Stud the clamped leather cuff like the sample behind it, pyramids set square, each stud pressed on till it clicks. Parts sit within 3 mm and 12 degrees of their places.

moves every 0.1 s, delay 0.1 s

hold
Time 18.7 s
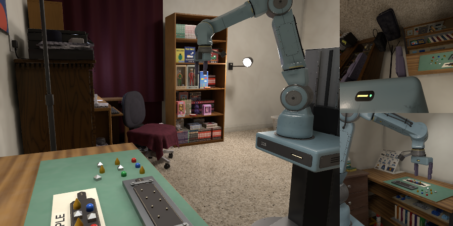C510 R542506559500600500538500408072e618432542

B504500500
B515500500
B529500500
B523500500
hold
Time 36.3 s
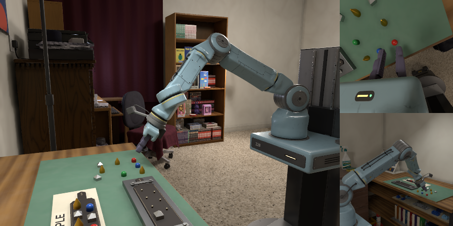C510 R473567457445584496493500600024e545480511

hold
R499500499
hold
hold
hold
R493511498e494512500
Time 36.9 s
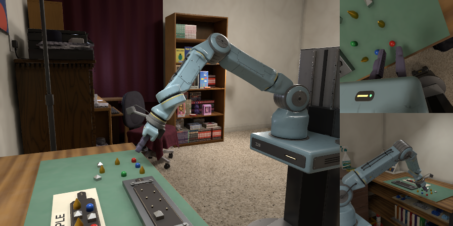C510 R473567458445584496493500600024e545480511

R487521497e489522497
R489524498
R495518499
R499510500
hold
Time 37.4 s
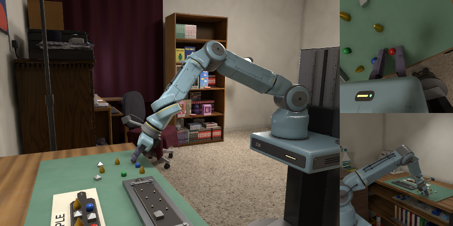C510 R469575457445584496493500600024e541488510

hold
R499502500500500500476
hold
hold
hold
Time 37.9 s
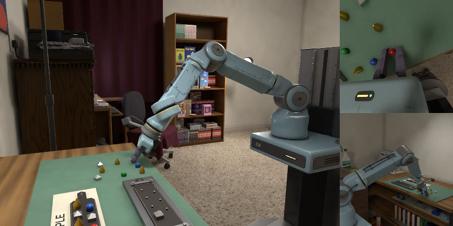C510 R469576457445583496493500600015e541488509

hold
hold
hold
hold
R500488499
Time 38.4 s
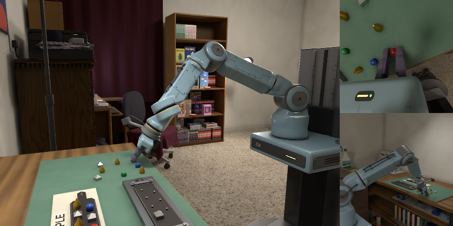C510 R469576457445583496493500600014e541488509

R502474495
R507467481500499500500
R512472465500497500500e508491485
R516484454501495500500e506500477
R517495451500494500500
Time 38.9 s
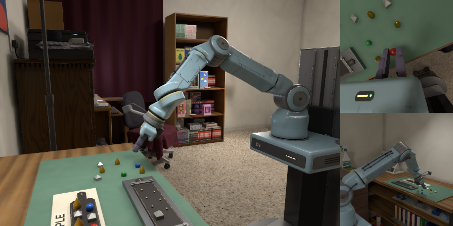C510 R472563446445583494490500599014e544483506

R518500447500493500500
R518500448500493500500
R518500448500493500500
R518500449500493500500e506515469
R518501447500493500500e506519468
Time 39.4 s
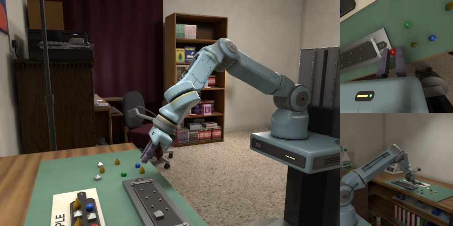C510 R482563417446584488477500597014e548488489

R518500447500493500500
R518501448500493500500
R518501448499493500500
R517503451499494500500
R516504454500495500500
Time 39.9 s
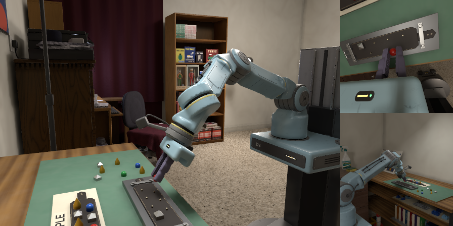C510 R492563389449584480465500594014e554499470

R513505463
R509505474
R504503487
hold
hold
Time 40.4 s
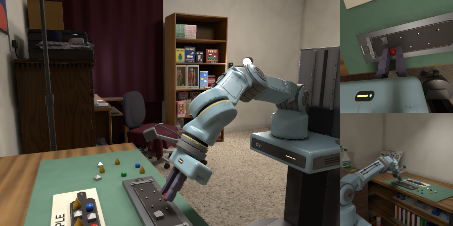C510 R497565374449584479461500592014e562512455

hold
hold
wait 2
R499506500
R499511500
R500512499
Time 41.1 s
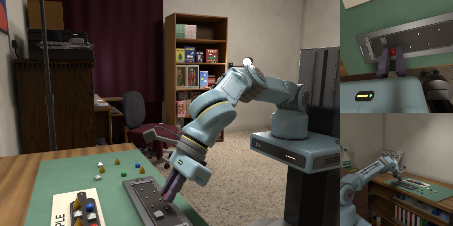C510 R497567374450584479462500592014e562512455

R500507499
R500505500
R500504501
hold
R500501500
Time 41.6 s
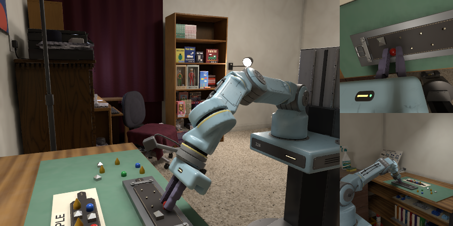C510 R497570374449584479461500592014e562514454

hold
hold
R500501500500500500510
R500501500500500500507
hold
hold
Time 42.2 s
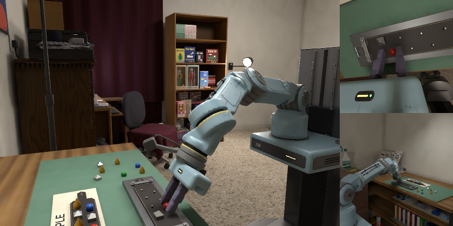C510 R497570374449584479461500592022e562514454

R499499501
R499498502
R498494501
R497488499
R498487498
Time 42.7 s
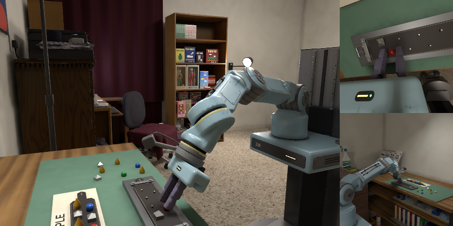C510 R496568374449584479461500592021e562514455

R501493496
R502499496
R501501498
hold
hold
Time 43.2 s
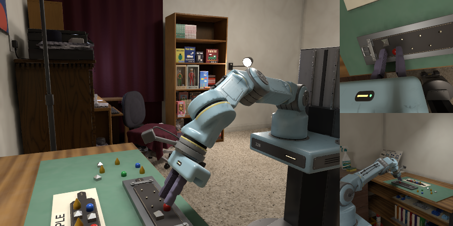C510 R496566373449584479461500592021e564514453

R500500500500500500488
hold
hold
hold
R500503500
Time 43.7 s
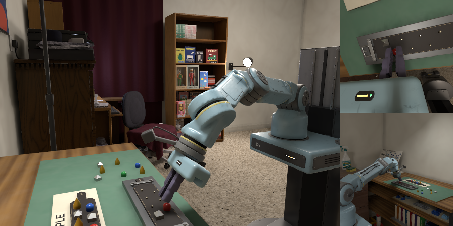C510 R496566373449584479461500592009e564514453

R501509500
R501513501
R501514502
R501517502
hold
